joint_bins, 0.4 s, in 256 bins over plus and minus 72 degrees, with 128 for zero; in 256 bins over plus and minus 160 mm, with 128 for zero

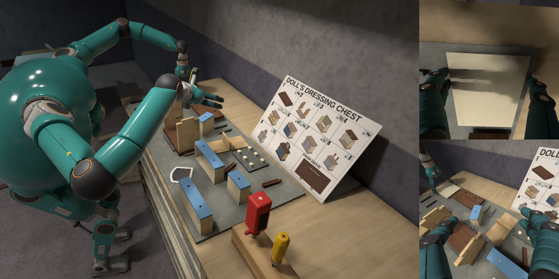R joints 78 85 -27 117 97 -52 94, 560 -159 251, 53 64 -56, 77 -64 0, 111, tips 0 -65 145, 12 63 147, -12 63 147. L joints -55 140 66 76 -66 69 34, 555 386 31, 1 0 -100, 97 25 1, 126, tips 0 77 145, 12 -77 145, -12 -76 146. Torso joints 379. Base. Camera 401 -963 689, 17 78 -60, 98 -22 0

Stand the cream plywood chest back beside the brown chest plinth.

128 128 128 128 128 128 128 224 128 128 128 128 128 128 128 128 128 128 128 128 128 128 128 128 250 128 126 128 128 133 128 128 131 128 128 128 128 128
